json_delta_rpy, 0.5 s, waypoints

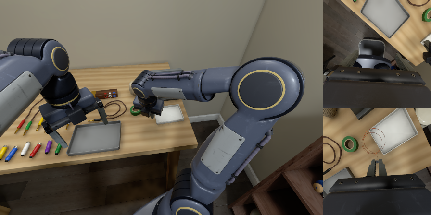R 389 -322 83, 21 -20 -96, -86 -50 -8, 9. L 371 -68 219, 0 0 -100, 0 -100 0, 110. Camera 31 -57 569, 52 -48 -70, -68 -73 0

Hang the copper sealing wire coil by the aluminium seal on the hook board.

{"right": {"position": {"x": 23.7, "y": -73.2, "z": 31.2}, "rotation": {"roll": -15.3, "pitch": -30.5, "yaw": -7.3}, "grip": 0.00}, "left": {"position": {"x": 0.2, "y": -0.1, "z": -0.1}, "rotation": {"roll": -0.1, "pitch": -0.1, "yaw": 0.0}}}
